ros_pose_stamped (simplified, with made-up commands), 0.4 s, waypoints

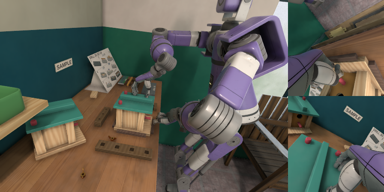R 394 53 164, 0 0 -100, 97 -26 0, 51, tips 15 13 125, 21 79 125, 4 79 125, -12 80 122. L 319 109 66, 98 -11 -13, 17 63 76, 0, tips 35 -65 102, 20 -42 64, 5 -40 63, -10 -38 59. Base. Camera 325 761 516, 6 -89 -45, -99 -13 11
right_pose: {position: {x: 0.3941, y: 0.0528, z: 0.1636}, orientation: {x: -0.794, y: -0.608, z: -0.002, w: 0.002}}
right_gripper: {position: 0.0506}
right_thumb: {thumb_x: 0.0149, thumb_y: 0.0134, thumb_z: 0.1247}
right_index: {index_x: 0.0209, index_y: 0.0793, index_z: 0.1251}
right_middle: {middle_x: 0.0042, middle_y: 0.0788, middle_z: 0.1254}
right_ring: {ring_x: -0.0124, ring_y: 0.0800, ring_z: 0.1217}
left_pose: {position: {x: 0.3187, y: 0.1090, z: 0.0664}, orientation: {x: 0.355, y: 0.664, z: 0.243, w: 0.612}}
left_gripper: {position: 0.0000}
left_thumb: {thumb_x: 0.0349, thumb_y: -0.0653, thumb_z: 0.1021}
left_index: {index_x: 0.0203, index_y: -0.0421, index_z: 0.0636}
left_middle: {middle_x: 0.0053, middle_y: -0.0403, middle_z: 0.0635}
left_ring: {ring_x: -0.0100, ring_y: -0.0376, ring_z: 0.0590}
base: {forward: 0.0000, left: 0.0000, turn_left: 0.000}

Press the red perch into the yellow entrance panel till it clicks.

right_pose: {position: {x: 0.4187, y: 0.0508, z: 0.1967}, orientation: {x: -0.793, y: -0.609, z: -0.002, w: 0.000}}
right_gripper: {position: 0.0221}
right_thumb: {thumb_x: 0.0150, thumb_y: 0.0284, thumb_z: 0.1246}
right_index: {index_x: 0.0209, index_y: 0.0636, index_z: 0.1251}
right_middle: {middle_x: 0.0039, middle_y: 0.0613, middle_z: 0.1253}
right_ring: {ring_x: -0.0124, ring_y: 0.0634, ring_z: 0.1218}
left_pose: {position: {x: 0.2894, y: 0.0856, z: 0.0799}, orientation: {x: 0.354, y: 0.663, z: 0.244, w: 0.613}}
left_thumb: {thumb_x: 0.0347, thumb_y: -0.0656, thumb_z: 0.1018}
left_index: {index_x: 0.0204, index_y: -0.0420, index_z: 0.0634}
left_middle: {middle_x: 0.0052, middle_y: -0.0403, middle_z: 0.0633}
left_ring: {ring_x: -0.0100, ring_y: -0.0377, ring_z: 0.0589}
base: {forward: -0.0003, left: 0.0000, turn_left: 0.000}
